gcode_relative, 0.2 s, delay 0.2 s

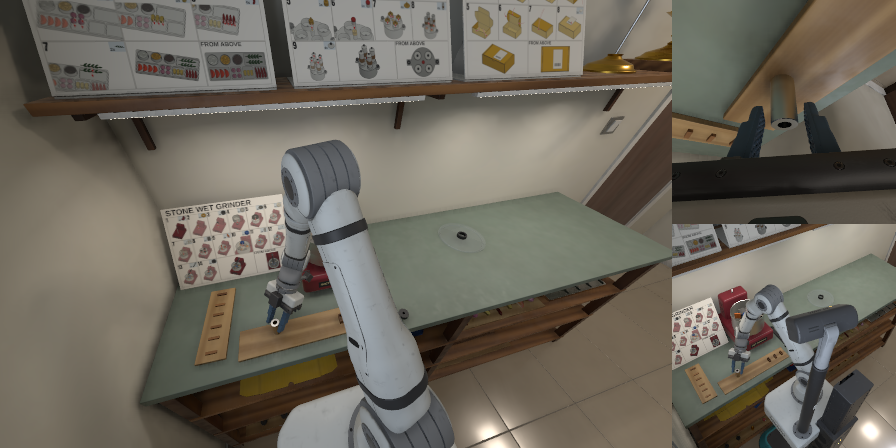R 399 208 55, -33 42 -85, -78 -62 0, 39. Base. Camera 7 127 731, 75 -21 -63, -27 -96 0

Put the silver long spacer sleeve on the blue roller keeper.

G91 G1 X0.2 Y0.0 Z-0.4 A0.0 B0.0 C0.0 S13.7
